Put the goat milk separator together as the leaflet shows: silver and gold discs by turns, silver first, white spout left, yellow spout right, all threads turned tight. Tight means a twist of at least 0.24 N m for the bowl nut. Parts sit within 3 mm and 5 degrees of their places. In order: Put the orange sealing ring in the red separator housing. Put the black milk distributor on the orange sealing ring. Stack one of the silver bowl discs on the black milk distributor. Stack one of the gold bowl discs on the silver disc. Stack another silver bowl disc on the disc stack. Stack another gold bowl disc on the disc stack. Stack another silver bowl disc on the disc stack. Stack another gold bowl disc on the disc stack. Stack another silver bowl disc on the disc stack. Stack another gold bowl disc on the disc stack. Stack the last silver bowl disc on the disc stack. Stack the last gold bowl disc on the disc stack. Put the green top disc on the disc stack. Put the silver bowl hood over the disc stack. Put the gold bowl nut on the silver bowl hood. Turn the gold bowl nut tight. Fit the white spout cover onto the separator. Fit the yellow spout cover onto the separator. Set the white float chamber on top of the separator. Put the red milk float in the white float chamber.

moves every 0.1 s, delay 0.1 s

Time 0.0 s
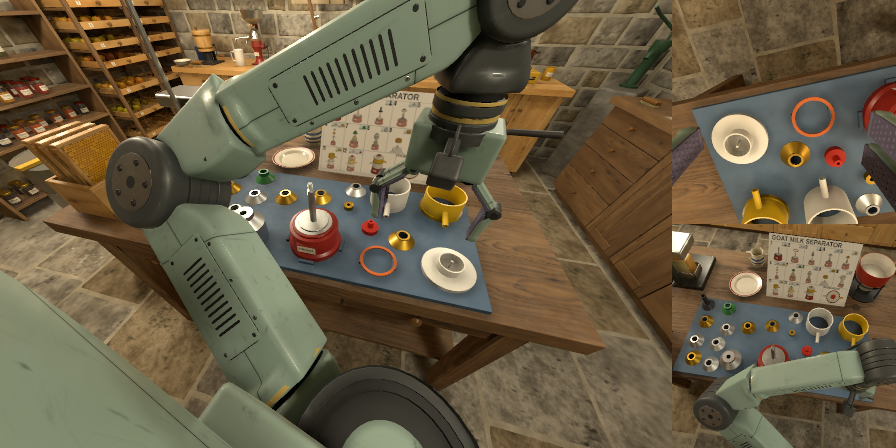C545 R536558310500600500411500545120e456539306 E527545

hold
R500497500
R500490500e500491500
R500482500e500482500
R500477500e500477500
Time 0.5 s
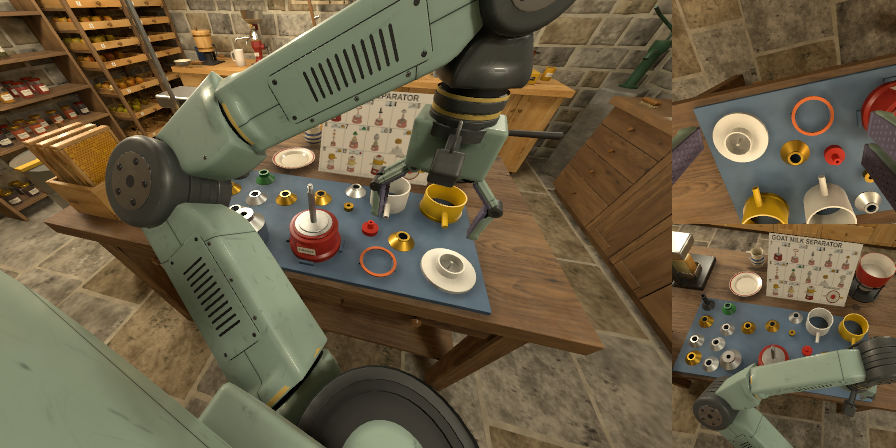C545 R536557310500600500411500545120e456540306 E527545

R500480500e500479500
R500485500e499483500
hold
hold
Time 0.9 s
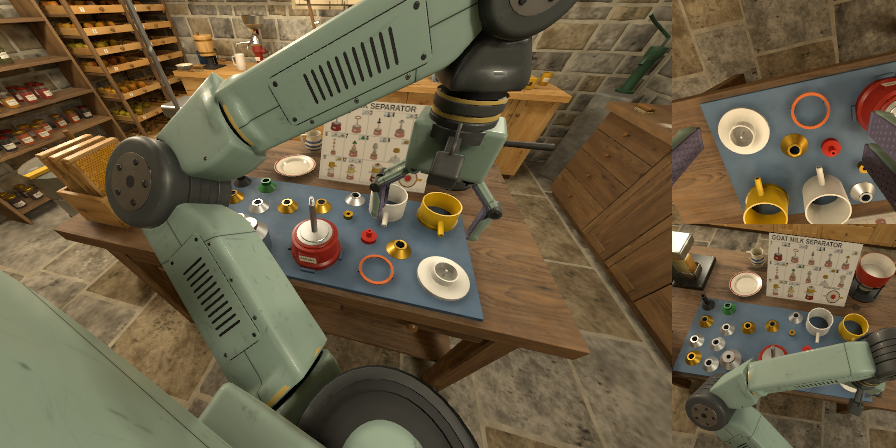C545 R536558310500600500411500545120e456539306 E527545

hold
hold
hold
hold
B501505503
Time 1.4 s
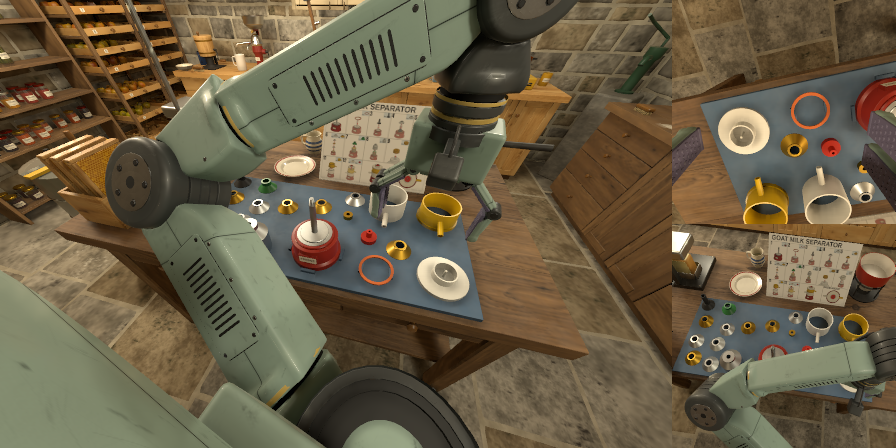C545 R536558310500600500411500545120e456539306 E527545

B501512508
B502519513
B503526517
B504532521
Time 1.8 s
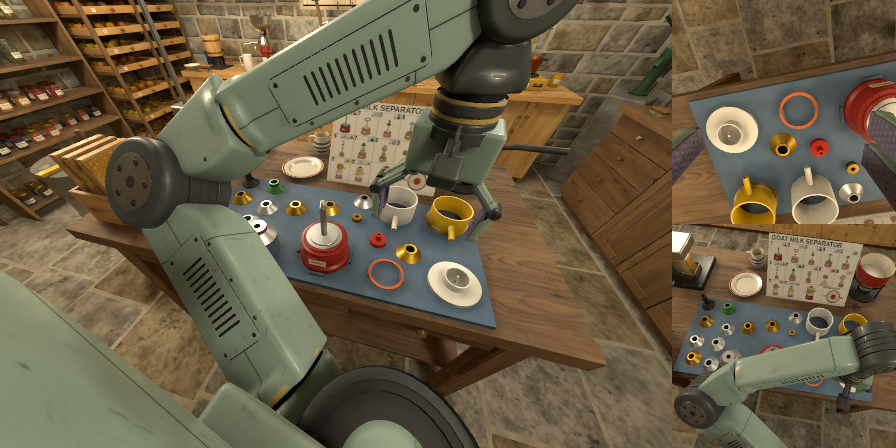C545 R536558310500600500411500545120e458539305 E527545

B504536524
B504540527
B504542528
B504543528
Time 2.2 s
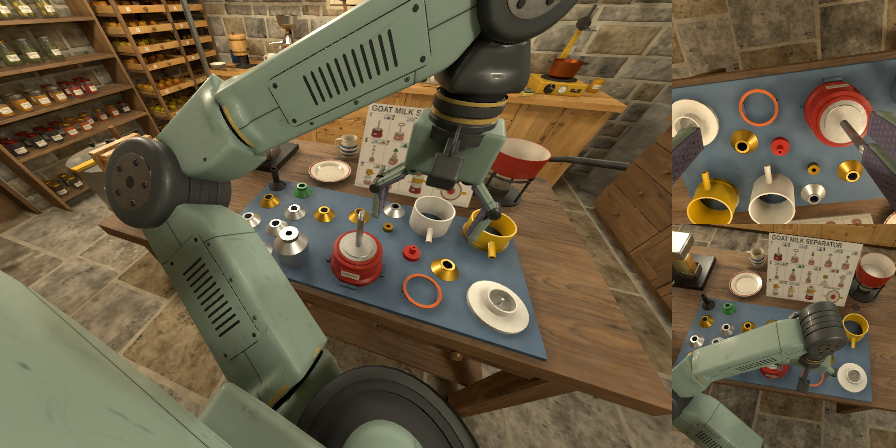C545 R536558310500600500411500545120e459539305 E527545

B504542528
B504539526
B504535524
B504530521
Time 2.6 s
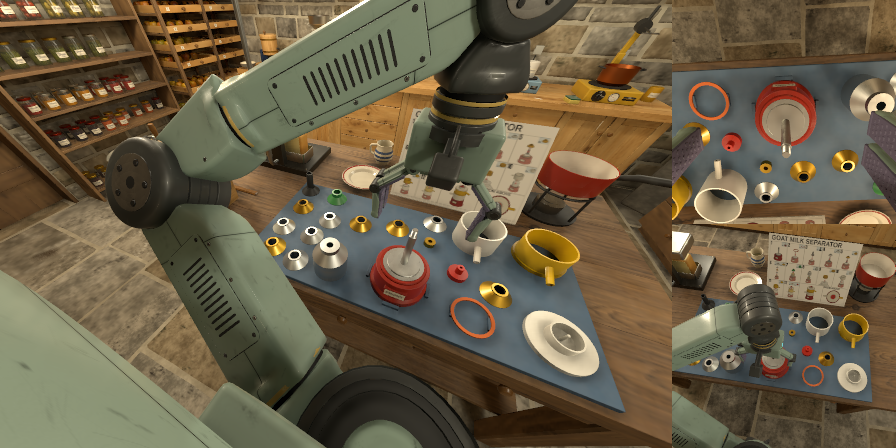C545 R536558310500600500411500545120e458539305 E527545

B503526517
B502519512
B501511507
hold
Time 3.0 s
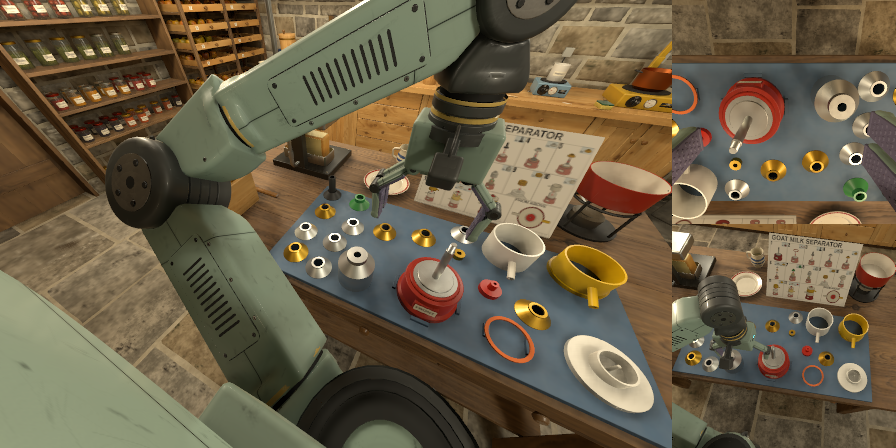C545 R536558310500600500411500545120e457539305 E527545

hold
hold
hold
hold
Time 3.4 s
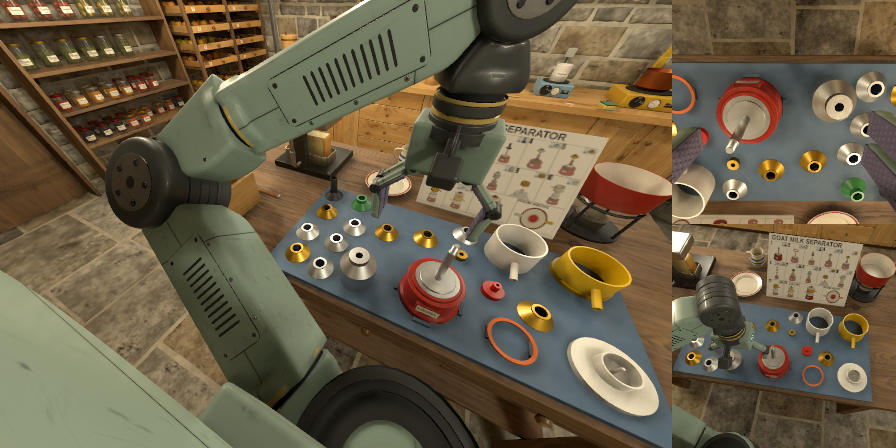C545 R536558310500600500411500545120e456539306 E527545

E496500
E476500
E445500
E414500
E396500
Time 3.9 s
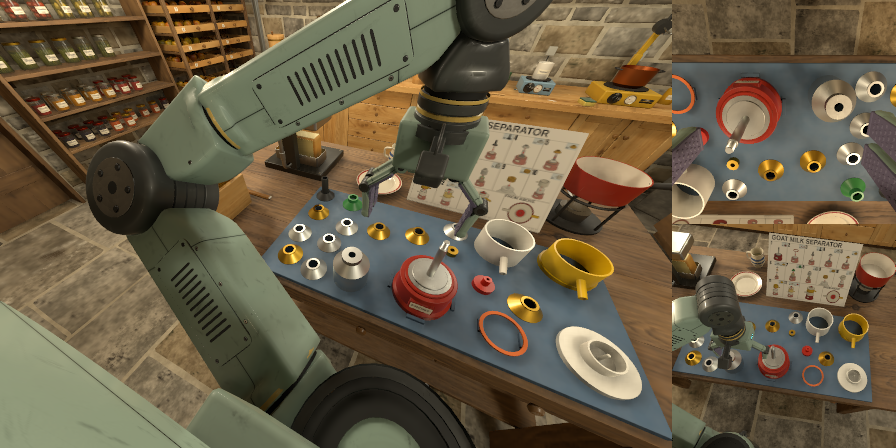C545 R526558313500600500406500534120e447539300 E520545

E399500
E423500
hold
hold
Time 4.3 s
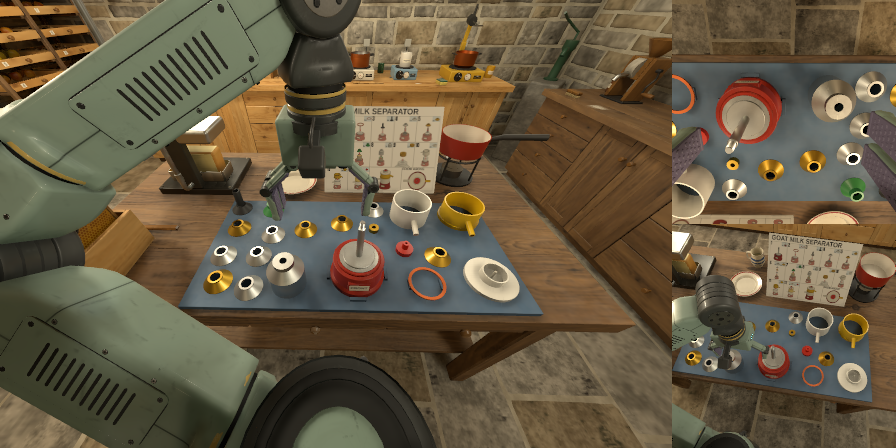C545 R495558316500600500400500499120e426539275 E499545

hold
hold
hold
hold
hold
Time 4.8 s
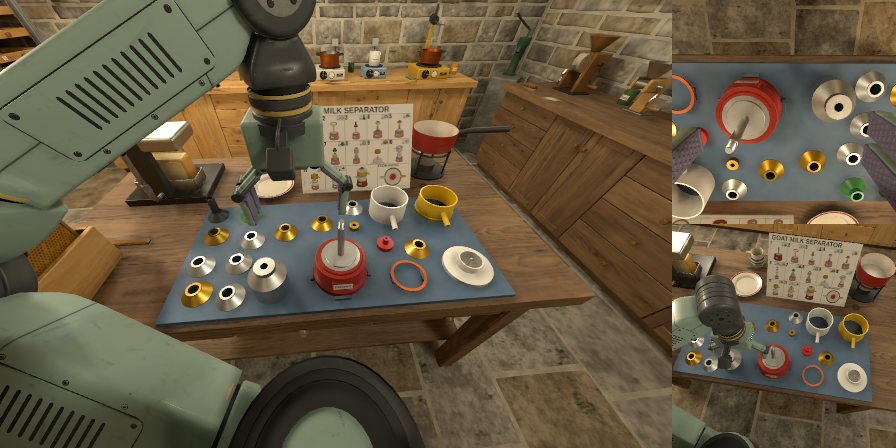C545 R489558315500600500400500492120e424539270 E495545

R505504501501498500500
R512509502502496500500
R524517503504493501500
R534523505506491501500
R541529506508488501500
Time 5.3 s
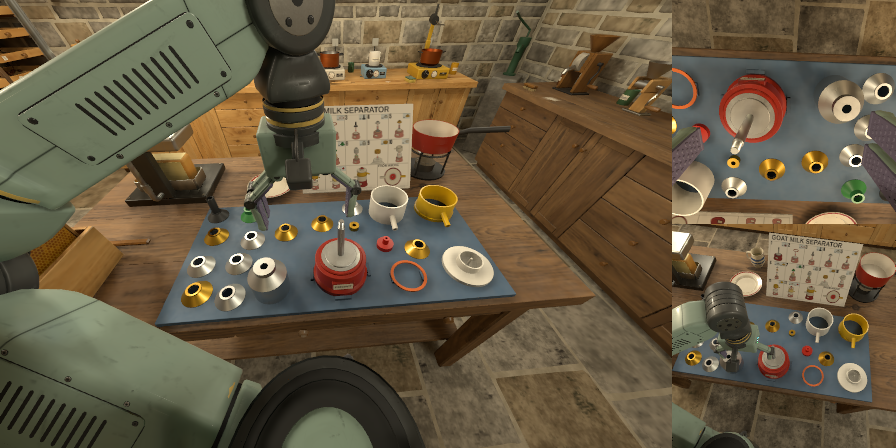C545 R494562316499600503401500486120e425538271 E495545

R544531507508487501500e516489526
R544531506508487502500e519498544
R545532507509487502500e525505556
R546532507509487502500e533507561
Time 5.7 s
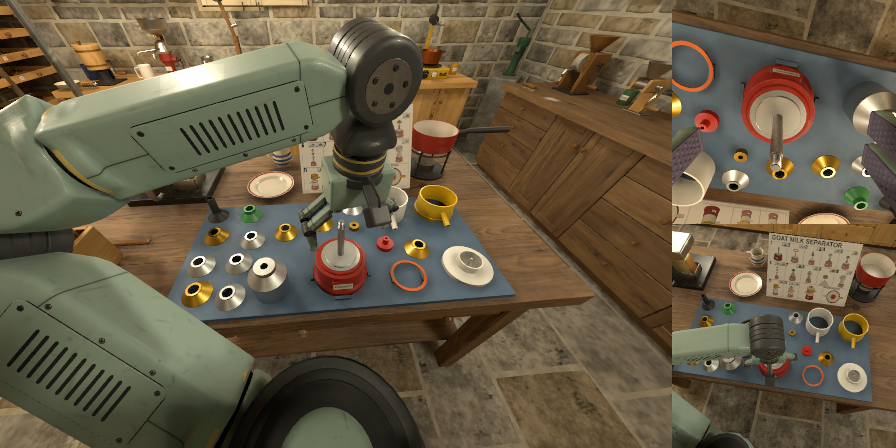C545 R511574319495599513405499469120e431533281 E495545

R546531506508487503500e541508563
R546532506508487503500e550507561
R545532506508487503500e556506554
R546532506508486504500e562505549
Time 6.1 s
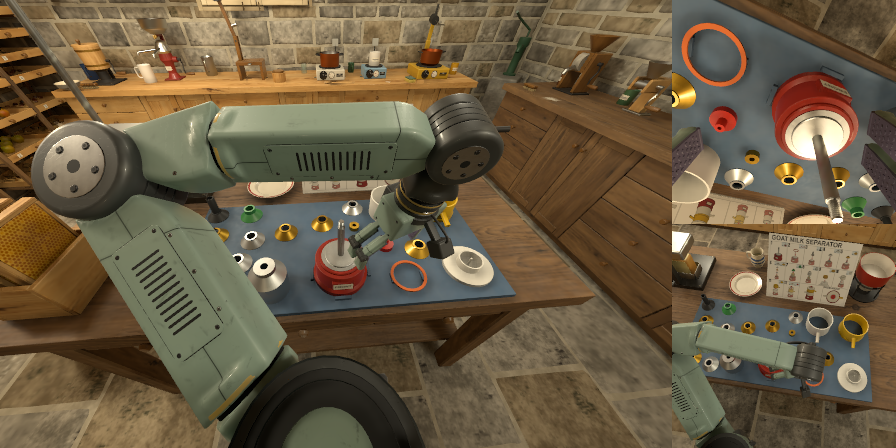C545 R530587321487597522412499452120e448535306 E495545

R546531506507487504500e567510545
R543529506507488504500e565508535
R539527506506489504490
R529520504505491503500
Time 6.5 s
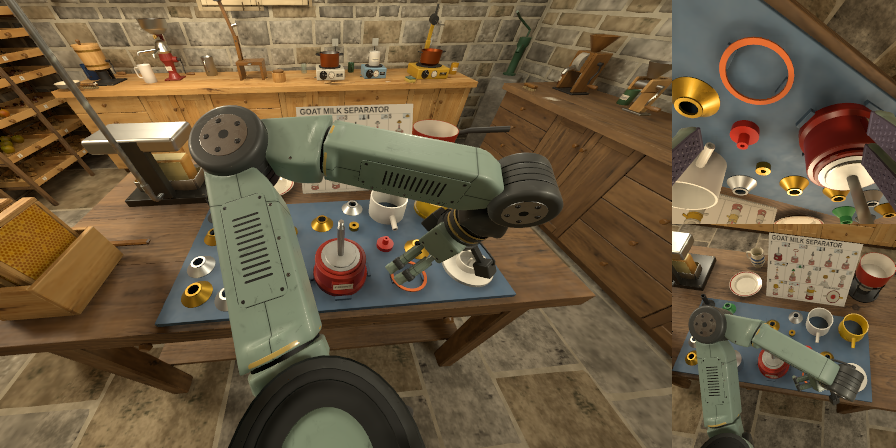C545 R548600323476593528423499436120e474538324 E495545

R519513503503494502500
R508505502
R503502501
hold
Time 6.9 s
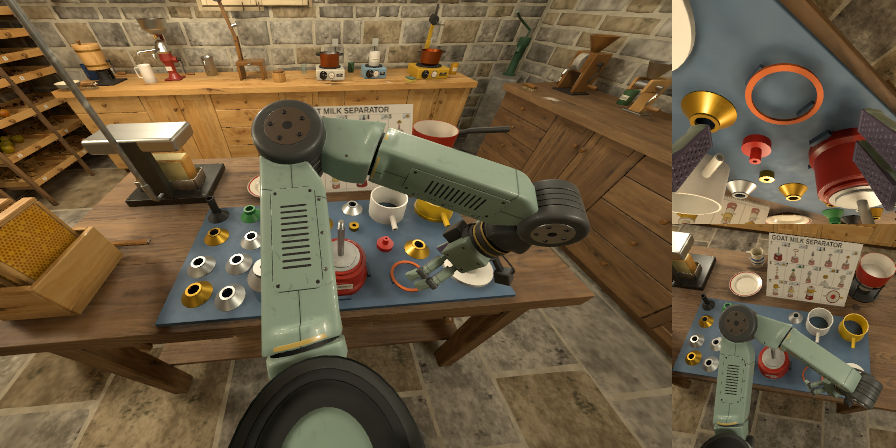C545 R557606325469590530429499429110e489537328 E495545

hold
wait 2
R498505501
R496511503
R492520507
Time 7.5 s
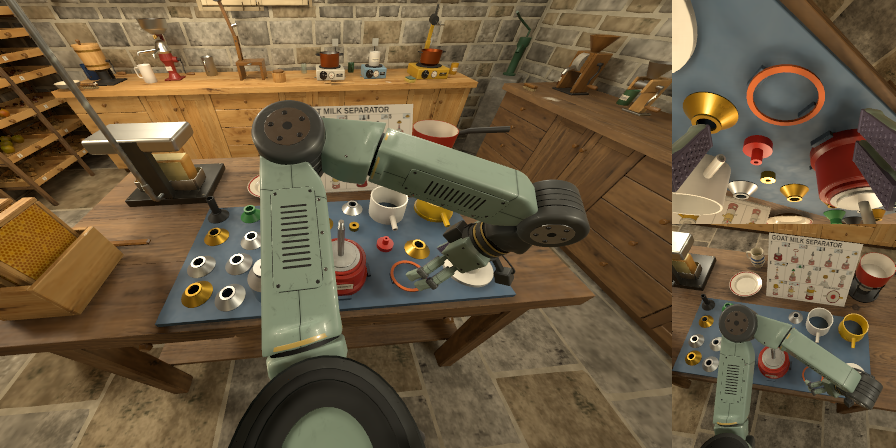C545 R557607325470591530429500429110e488538328 E495545

R490526509
R489529509
R490528509
R493521507
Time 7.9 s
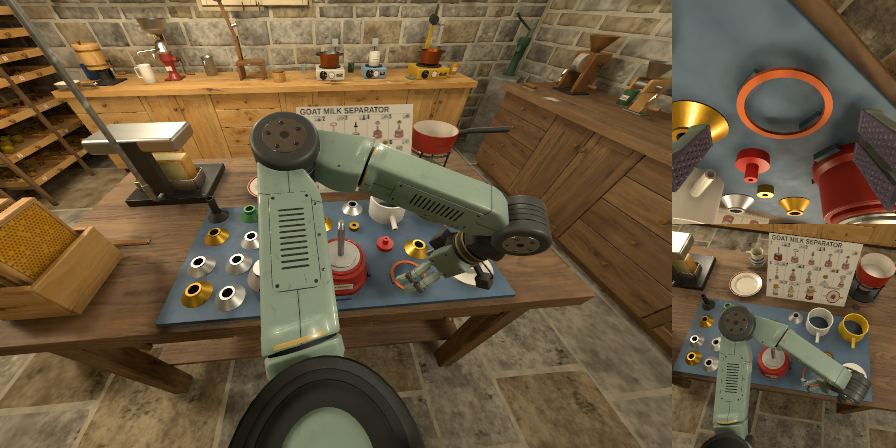C545 R553617328470591530429500429110e485542329 E495545

R495514505
hold
R499503501
hold
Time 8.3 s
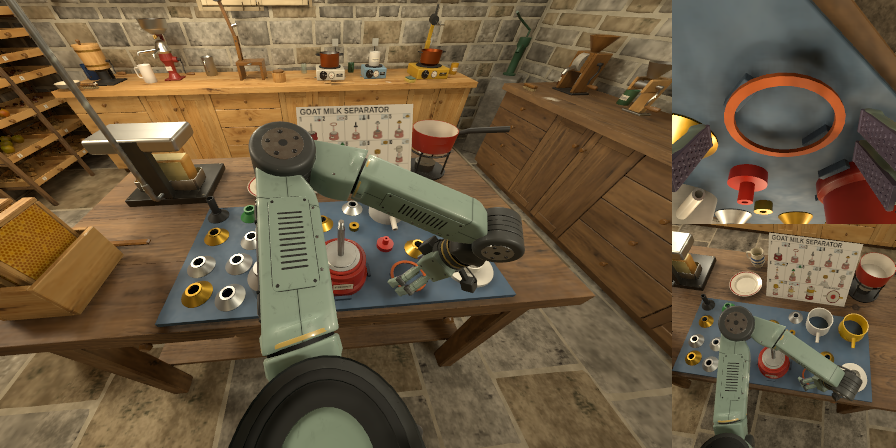C545 R551623330470591530429500429110e483545330 E495545

R500500500500500499460
R500499500500500499460
R500500500500500500460
R500500500500500500460
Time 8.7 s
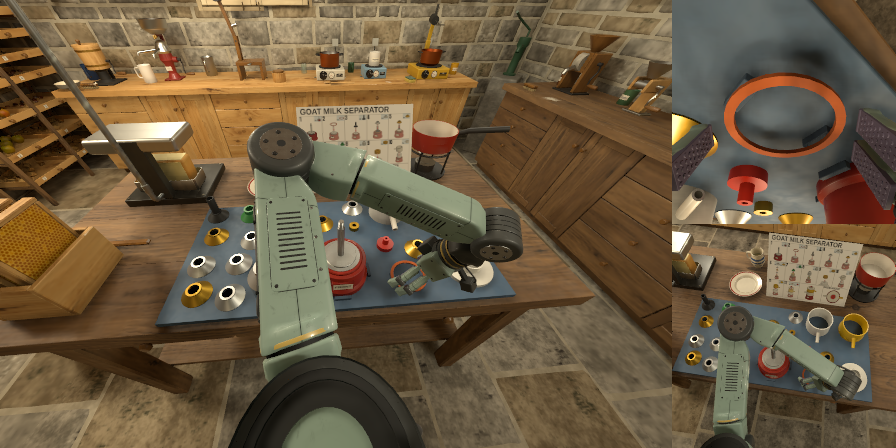C545 R551623331471591530429500429105e483545330 E495545

R500500500500500500460
R500500500500500500460
R500500500500500500490
R500500500500500500490
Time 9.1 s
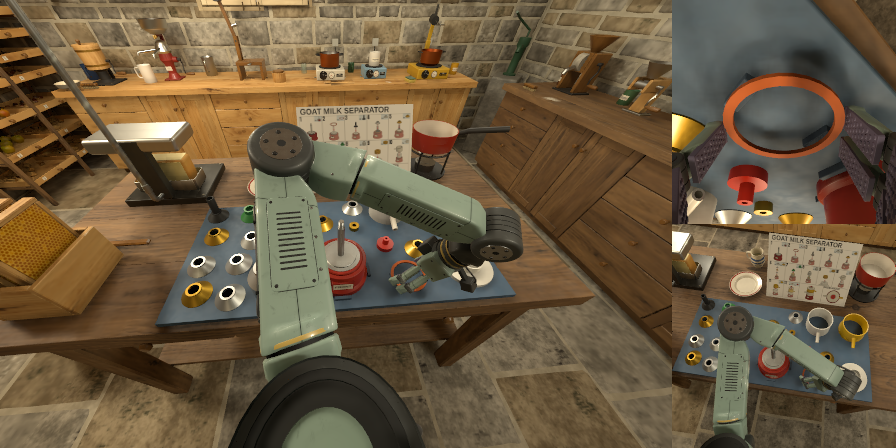C545 R551623330471591530429500429091e483545330 E495545

R500500500500500500490
hold
hold
hold
R500494500
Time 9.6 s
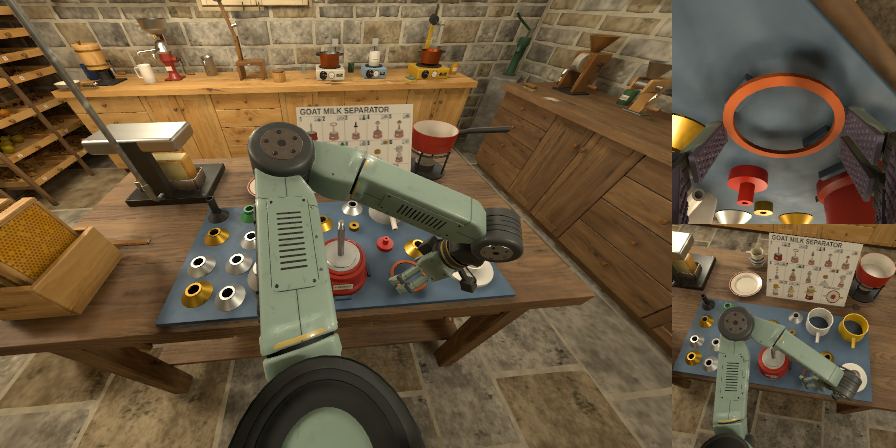C545 R551623330470591530429500429090e483545330 E495545

R499486500
R494475500
R488465501
R481458502
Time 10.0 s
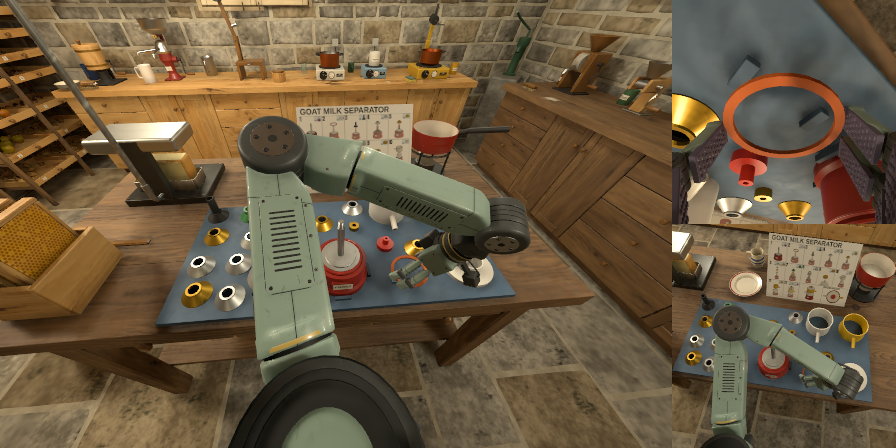C545 R549616330471591530429500430090e481543329 E495545

R478455502
R477454502
R477453502e474487480
R476452502e475490480
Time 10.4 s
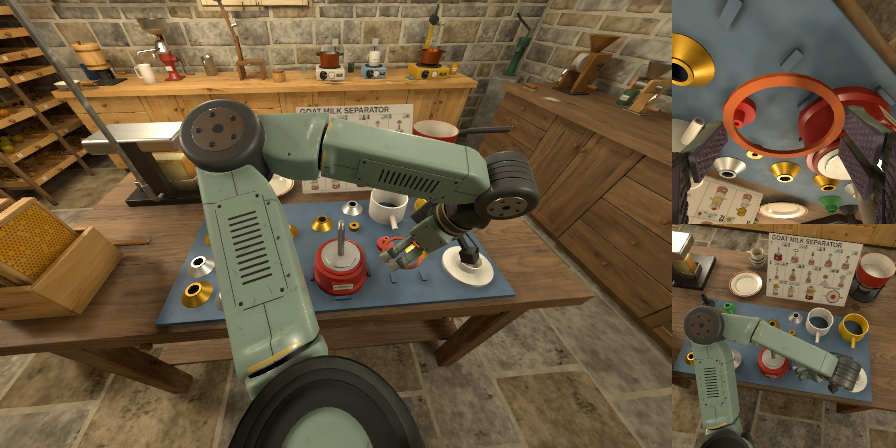C545 R541597331471591530429501430090e470535321 E495545

R476453502e477491481
R474454502
R472457503
R464466504
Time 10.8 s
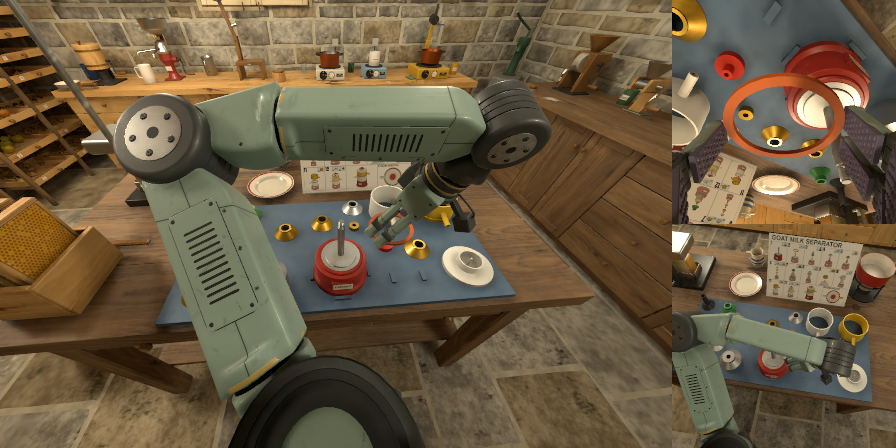C545 R530578332471591530429501430090e459532313 E495545

R458479504
R455495504e463512475
R459506504e466507470
R470511503e475503474
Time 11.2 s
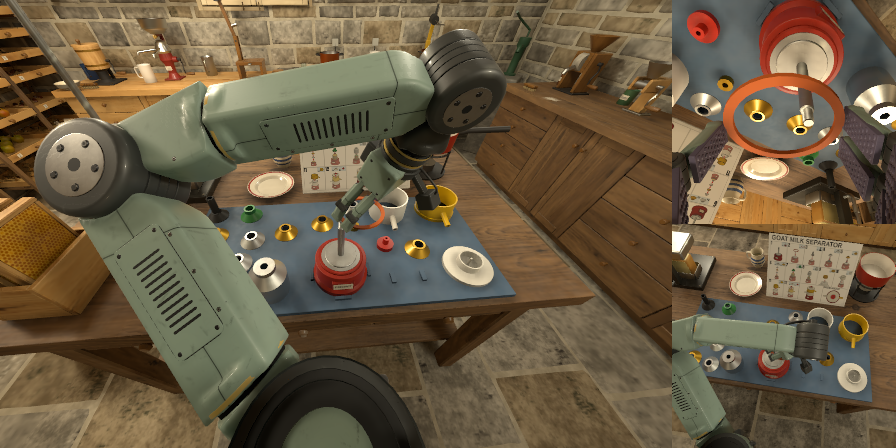C545 R512572334471591530429501430090e443535300 E495545

R481509501e485504485
R492505501
hold
R500500500
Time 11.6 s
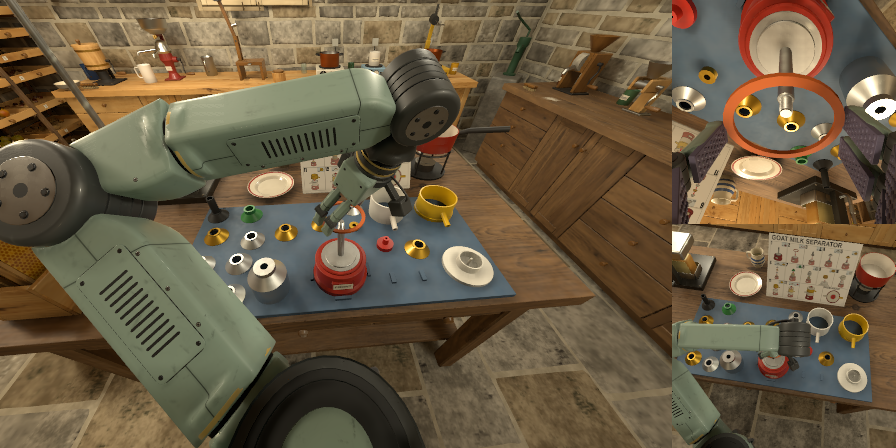C545 R507574334471591530429500430090e438536296 E495545

hold
hold
R499505500
R498512500
R498522500
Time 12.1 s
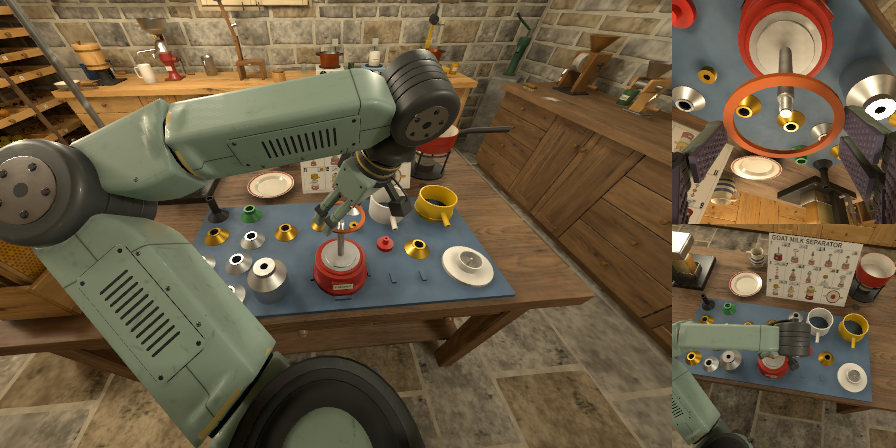C545 R507575334471591530429500429090e438536296 E495545

R499529500
R500532500
R500533500
R500533499
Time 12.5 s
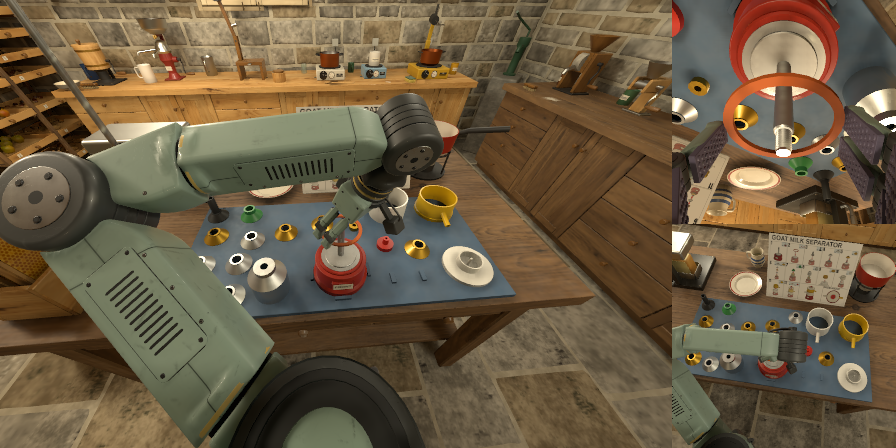C545 R506586334470591530429500429090e437540297 E495545

R500534499
R500530500
R501525500
R501518500
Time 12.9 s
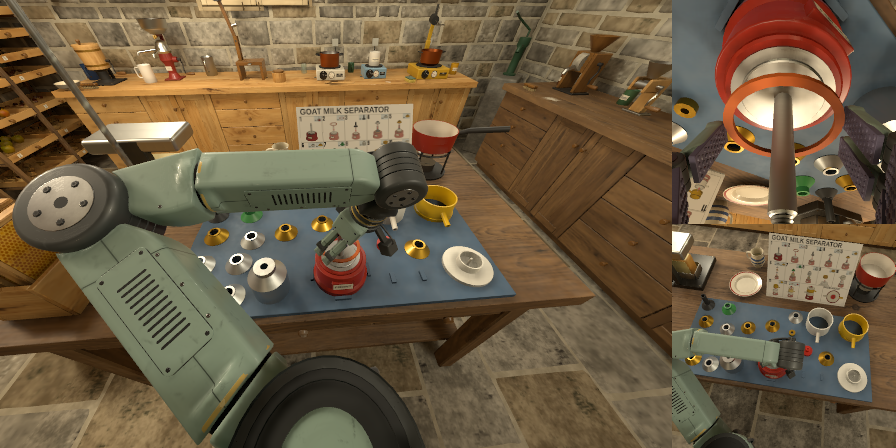C545 R506599334470591530429500429090e436545299 E495545

R500511500
R500505500
R500502500500500500516
hold
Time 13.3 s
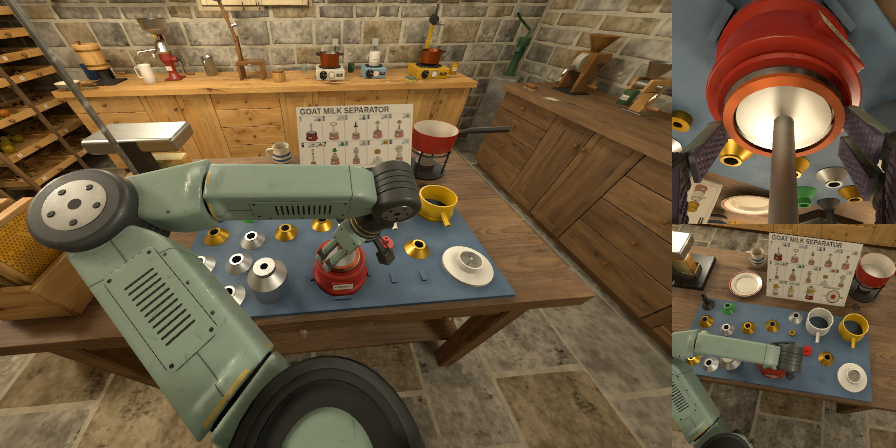C545 R506605334471591530429500429090e435547300 E495545

hold
hold
hold
hold
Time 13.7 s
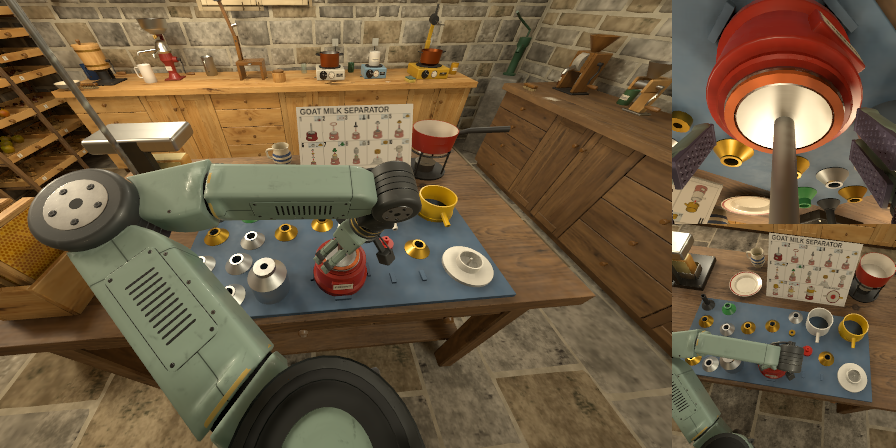C545 R506605334470591530429500429107e435547301 E495545

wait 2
R502494498
R504485495
R506472492
R503465493500501499500
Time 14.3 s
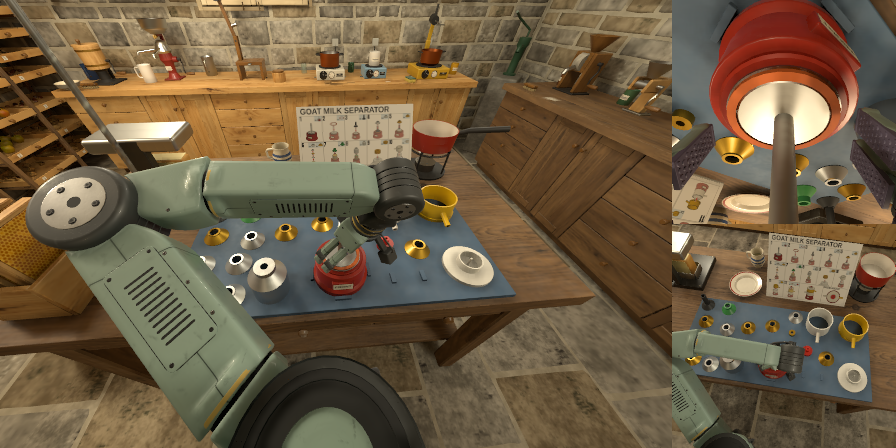C545 R507602333470591530429500429107e436546300 E495545

R486471503498501498500
R467482516496502497500e475504466
R454496525495502496500e471512461
R450502528496502496500e472517463
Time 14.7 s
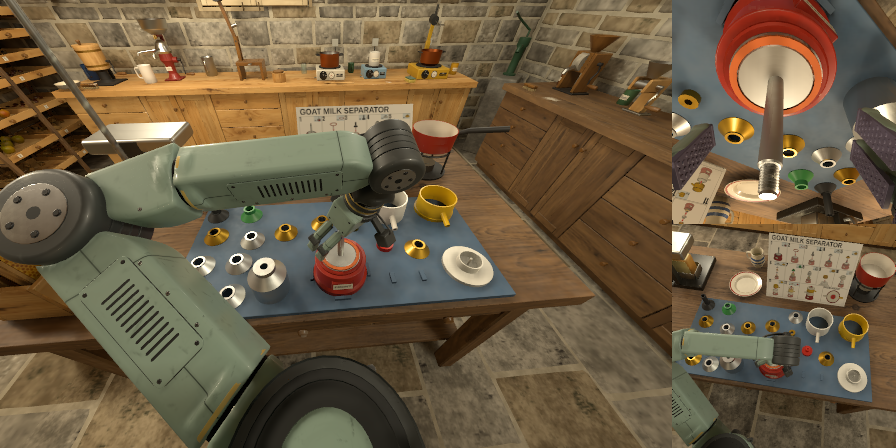C545 R502591334473592528428500431106e432544293 E495545

R449505528496502496500e478512465
R450506528496502496500e484509470
R449505529496502497500
R451506528496502497500
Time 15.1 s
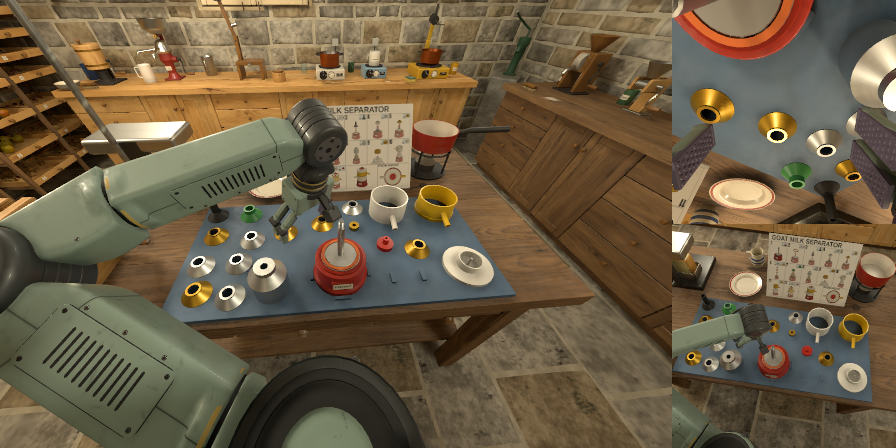C545 R482592346480595522426500433106e422549279 E495545

R450506529496502497500
R450506528497502497500
R450506528497502497500
R450506529496502497500
